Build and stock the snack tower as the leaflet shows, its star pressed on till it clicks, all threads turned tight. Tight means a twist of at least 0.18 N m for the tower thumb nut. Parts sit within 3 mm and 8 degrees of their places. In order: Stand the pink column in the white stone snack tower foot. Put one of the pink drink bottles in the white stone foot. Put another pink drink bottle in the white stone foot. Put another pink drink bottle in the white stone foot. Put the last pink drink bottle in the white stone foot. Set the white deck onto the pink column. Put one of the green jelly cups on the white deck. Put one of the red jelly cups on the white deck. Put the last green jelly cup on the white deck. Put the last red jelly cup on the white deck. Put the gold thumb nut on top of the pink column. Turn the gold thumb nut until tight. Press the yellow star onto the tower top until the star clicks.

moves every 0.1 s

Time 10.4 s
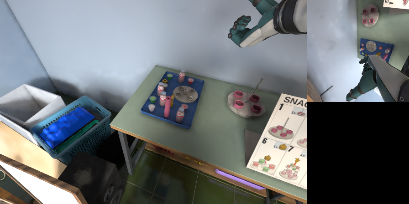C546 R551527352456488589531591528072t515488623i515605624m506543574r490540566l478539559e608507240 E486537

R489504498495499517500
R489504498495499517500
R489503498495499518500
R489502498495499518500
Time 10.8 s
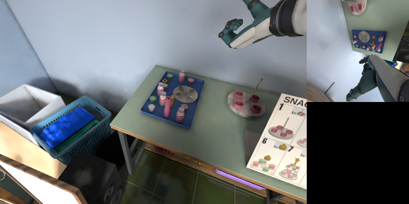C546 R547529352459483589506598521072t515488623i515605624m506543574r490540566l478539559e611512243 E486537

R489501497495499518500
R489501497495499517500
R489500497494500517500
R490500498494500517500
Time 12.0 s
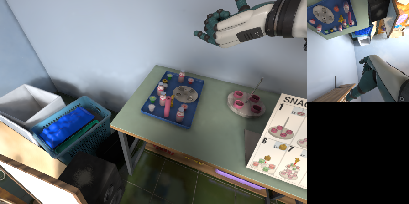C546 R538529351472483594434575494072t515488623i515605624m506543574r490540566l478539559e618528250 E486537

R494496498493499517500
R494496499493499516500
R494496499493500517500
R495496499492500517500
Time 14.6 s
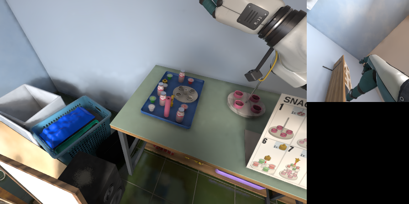C546 R537518352486478597405477481072t515488623i515605624m506543574r490540566l478539559e619563262 E486537

R513502510494505524500e489547510
R515510512491506524500e485550510
R515518514488507523500e481554509
R513527516486507522500e475557509
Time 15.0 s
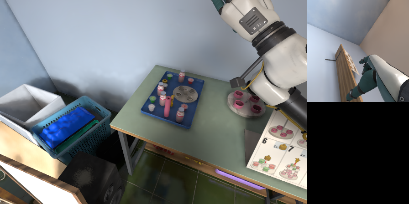C546 R545524358500491600417444494072t515488623i515605624m506543574r490540566l478539559e614581265 E486537

R509536516483507521500
R503546515479506519500
R496553511477504516500
R490556506475502514500
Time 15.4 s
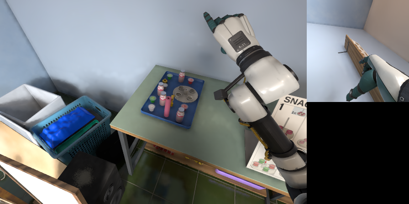C546 R547546364505523597435427521072t515488623i515605624m506543574r490540566l478539559e600603267 E486537

R490549501477504512500
R497533498483509511500
R506517497488515512500
R511509494490518513500
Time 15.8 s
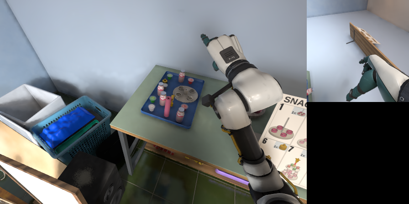C546 R548560363512546588454424546072t515488623i515605624m506543574r490540566l478539559e583618270 E486537

R512510492489519515500
R513517492487520521500
R513525495486522530500
R512529497488524534500
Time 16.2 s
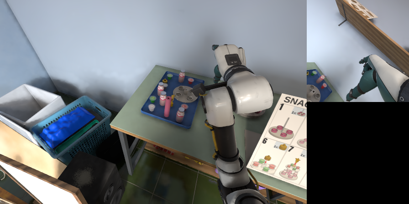C546 R554570360515567572498427568072t515488623i515605624m506543574r490540566l478539559e563624274 E486537

R509530497490524534500
R505528495492523532500
R503527493493524530500
R501525491494524528500
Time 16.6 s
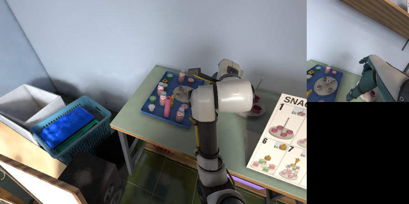C546 R556583357502580560551447568072t515488623i515605624m506543574r490540566l478539559e548627274 E486537

R499523490496523526500
R497521490497522523500
R495519489497521521500
R494517489497520518500
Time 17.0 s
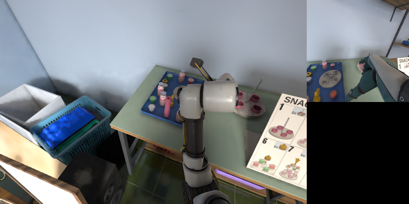C546 R555591353493582557584474548072t515488623i515605624m506543574r490540566l478539559e537628273 E486537

R494515489497518516500
R493513489498516514500
R493510490498514511500
R493508491498512509500
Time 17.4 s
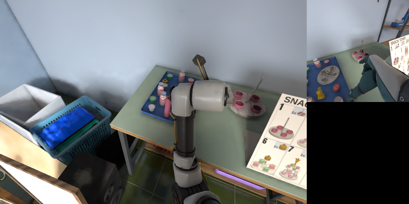C546 R553597349490582556596492528072t515488623i515605624m506543574r490540566l478539559e529627273 E486537

R494506492499510507500
R495505493499508505500
R496503495499505504500
R497501497500503502500
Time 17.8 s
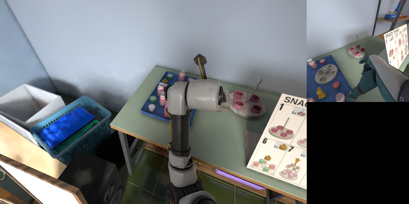C546 R552599347490582556598500518072t515488623i515605624m506543574r490540566l478539559e525627272 E486537

hold
R498500498500500500500
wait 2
R499499499
Rt500501501i500498501
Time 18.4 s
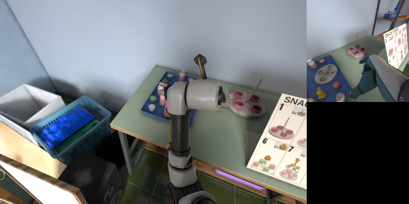C546 R552599347490582556598500517072t515488623i515605624m506543574r490540566l478539559e525627272 E486537

R498497499501496500500t500512501i500483501
R498493499501491500500i500484501
R497490500502486500500t500514501i500487500
R496488501502484501500i500489500
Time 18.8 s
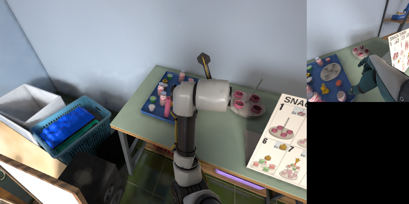C546 R551596348481581556595500532049t515502625i515589625m506543574r490540566l478539559e529627274 E486537

R493489502502483501500t500505498i500487500
R490491503502482501500t500509499
R488495504502482501500t500511500i500495500
R488498504503482501500t500502500
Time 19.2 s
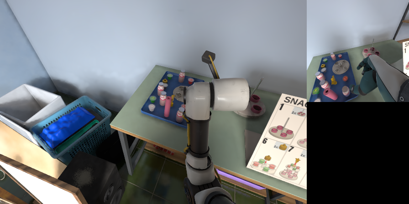C546 R547593350466579551584500555033t515512624i515577625m506543574r490540566l478539559e538627276 E486537

R487501504503482501500t501512499i501486498m500500499r500500499l501500499
R487503505502482502500t500503500i500499500m500500501r500500501l501500500
R488505505502483502500t500504500m500500501
R489507505502483502500t499500501i499507501m500500501r500500501
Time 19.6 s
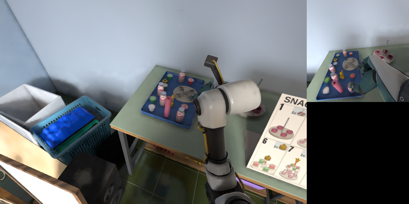C546 R542595352453577543567500574028t515516624i516574625m506543575r490540566l479539559e554627273 E486537

R489508504502482502500
R489508504502482502500t500501500
R490508503501484502500
R491508503501486502500
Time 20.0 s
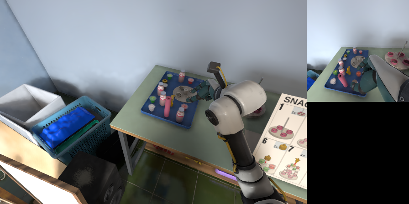C546 R538599353442575531547500588028t515517624i515576625m506543575r490540566l479539559e577623266 E486537

R494505502501491502500
hold
R497500500500499500500
hold
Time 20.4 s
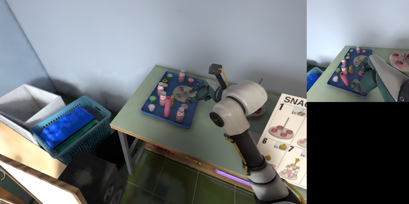C546 R538600353439575527541500591028t515517624i515576625m506543575r490540566l479539559e585619264 E486537

hold
hold
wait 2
R497501501
R493507507
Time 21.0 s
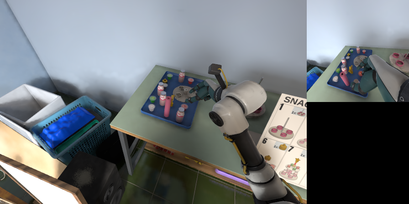C546 R537600354439575527541500591028t515517624i515576625m506543575r490540566l479539559e584619265 E486537

R488513513
R483519516
R481522515
R480523511
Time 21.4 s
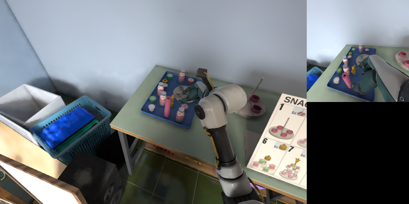C546 R531608361439575527541501591028t515517624i515576625m506543575r490540566l479539559e565628267 E486537

R479523509
R478524508
R479524508
R481521506
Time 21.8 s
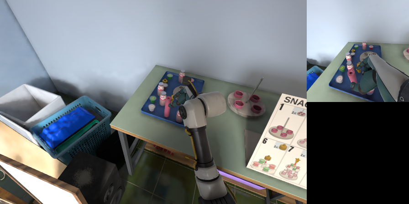C546 R523619364439575527541500591028t515517624i515576625m506543575r490540566l479539559e549632264 E486537

R485516505
R491509502
R496503500
hold
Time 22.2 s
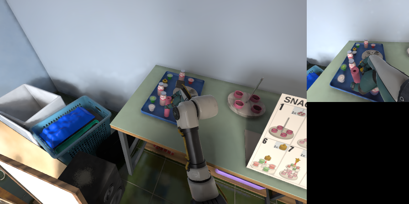C546 R520622366439575527541500591028t515517624i515576625m506543575r490540566l479539559e543633263 E486537

hold
hold
hold
R500499499
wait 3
Rt500505500i500495500
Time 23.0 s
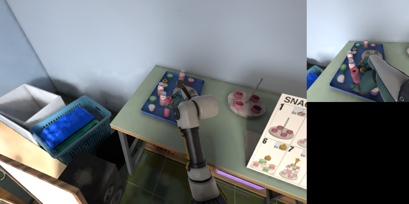C546 R520622366439575527541500591028t515517624i515576625m506543575r490540566l479539559e543633263 E486537

hold
Ri500495500
Rt500504500i500495500
Rt500504500i500495500
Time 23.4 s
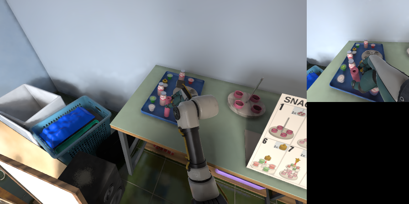C546 R520622366439575527541500591019t515523624i515570626m506543574r490540566l479539559e543633263 E486537

Rt500504500i500495500
Rt500504500i500494500
Rt500504500i500494500
Rt500504500i500494500
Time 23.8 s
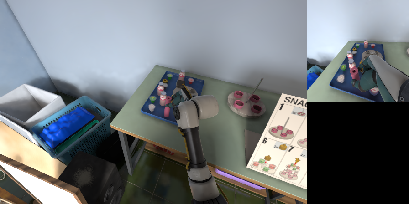C546 R520622366439575527541500591013t515526625i515565626m506543574r490540566l479539559e543633263 E486537

Rt500501499i500497499
Rt500506499i501494498m500500499r500501498l500500499
Rt500510497i501490496m500500497r500500497l500500497
R499492499t501511497l501500497
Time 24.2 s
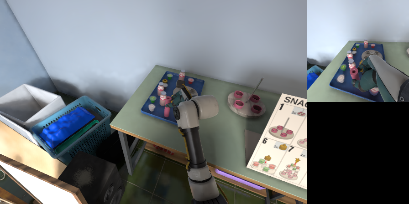C546 R520622366439575527541500591011t515527624i515562625m506543573r490540564l479539558e543633263 E486537

R499478499t501512497i501490497m500500497r500500497
R499463499501502500500m500500497r500500497l501501497
R500453498501507500500m500500497
R504448498500513500500i502489497m500500497r500500497
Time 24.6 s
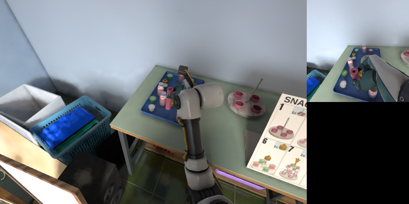C546 R521606366441574532548500588011t515528624i515563625m506544569r490540561l479540555e539630270 E486537

R511449500500516500500m500500497r500500497l500500498
R519453501500518500500m500500497l500500498
R526457503500520500500t501512497m500500497r500501497l500500498
R531462504500520500500
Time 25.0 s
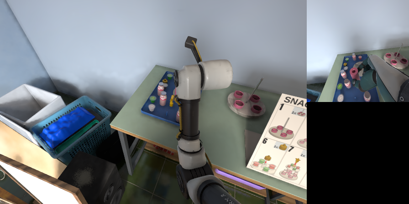C546 R531587368451574547570500572011t515527624i516563625m506544566r490540558l479540552e532621283 E486537

R535465505500519499500m500500497l500501499
R539468505500519499500
R540472505500520500500m500501498r500501499l500501499
R541475506500520500500
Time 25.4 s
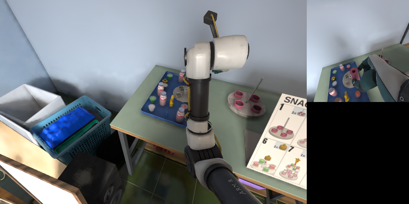C546 R549574371466574558587501549011t515528624i516563625m506544563r490541557l478541551e538611294 E486537

R543477506500520499500
R544480506500519499500r499502499l500501500
R545482507500519500500
R546484508500520500500
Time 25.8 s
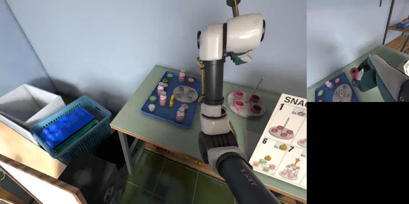C546 R569566375484574565597501523011t515528624i516563625m506545563r490543556l478542551e548602300 E486537

R546486508500520499500
R546489507500520499500
R547492507500519500500
R547494508501519500500
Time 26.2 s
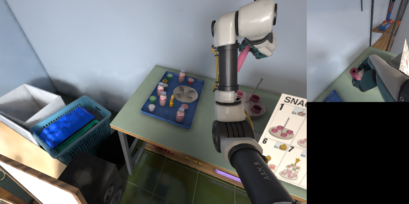C546 R590562379503575566600501495011t515528624i516563625m506545563r490543556l478542551e557594304 E486537

R547497508501520499500
R547502508500520499500
R547506508500519499500
R547511508500519500500
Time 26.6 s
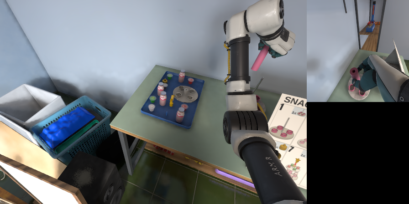C546 R611564383522575563594500467011t515528624i516563625m506545563r490543556l478542551e563586306 E486537

R544517508501519500500
R537520507501518499500
R528520504500515499500
R516514502500510499500
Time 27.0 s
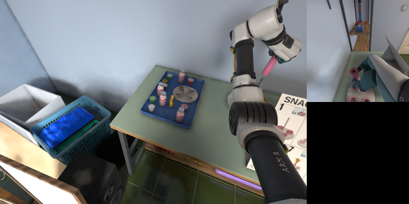C546 R627572386536575555583500445011t515528624i516563625m506545563r490543556l478542551e565579307 E486537

R506506499
hold
hold
Rt502512497
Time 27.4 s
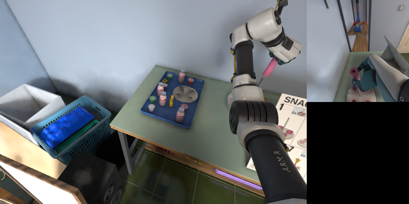C546 R628573386538575555582500443011t515528624i516563625m506545563r490543556l478542551e565578308 E486537

hold
hold
hold
hold
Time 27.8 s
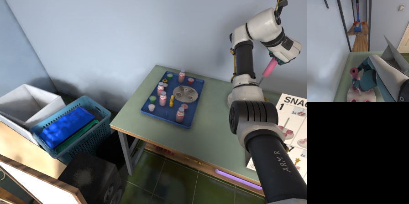C546 R628573386538575555582500443011t515528624i516563625m506545563r490543556l478542551e565578308 E486537

hold
hold
hold
R497503496501500500500
R496506495502500500500
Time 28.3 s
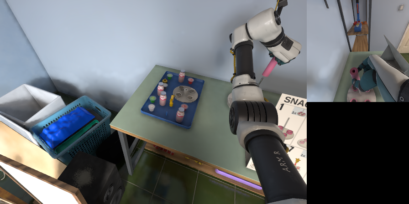C546 R628574386538574555582500443011t515528624i516563625m506545563r490543556l478542551e565579308 E486537

R497508496
R499509497
R499510498
R499510497
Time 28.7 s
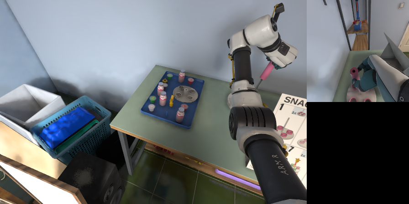C546 R627578386538574556582501443011t515528624i516563625m506545563r490543556l478542551e566583306 E486537

R499506497
hold
hold
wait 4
R498512498
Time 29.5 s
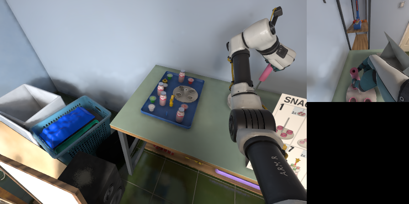C546 R627580386538574556582501443011t515528624i516563625m506545563r490543556l478542551e566584306 E486537

R498525498
R499536498
R500538498
R499541498
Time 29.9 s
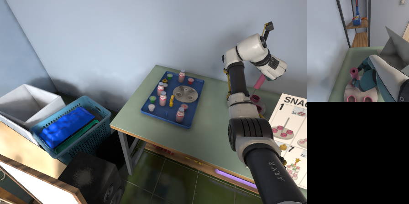C546 R627594386538574556582501443011t515528624i516563625m506545563r490543556l478542551e567592302 E486537

R498540498
R498541497
R499539497
R499532497
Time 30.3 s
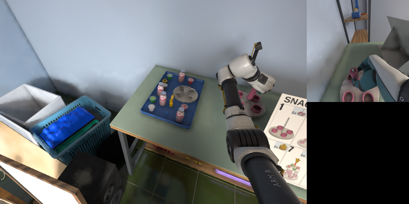C546 R627611386538574556582501443011t516528624i516563625m506545563r490543556l478542551e567599298 E486537

R499523497
R498512498
hold
hold
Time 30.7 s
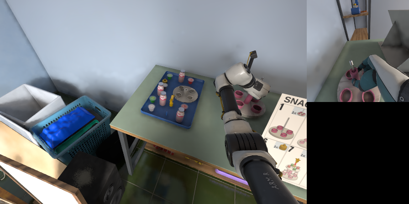C546 R627618386538574556582501443011t516528624i516563625m506545563r490543556l478542551e567601297 E486537

R499498497
hold
Rt501508498i501491498
Rt500503499i500497499
Rt500499500i500501500
Rt500497500i500503500
Rt500495500i500505500
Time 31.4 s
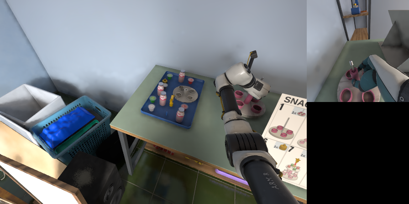C546 R627618386538574556582501443014t516526624i515565626m506545563r490543556l478542551e567601297 E486537

Rt500488500i500513500m500499505r500498504l501498503
Rt500492500i500511500m500500506r500499503l500499503
Ri500507500m500501507r500498507l501498505
Rm500500506r500500504l500499503
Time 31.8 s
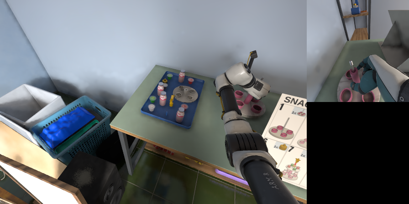C546 R627618386538574556582501443028t515517624i515577626m506544568r490541560l478541554e567601297 E486537

Rm500499505r500500504l500500502
Rm500499504r500500502l500500502
Rr500500502
Rr500500502
Rr500500502l501500502
hold
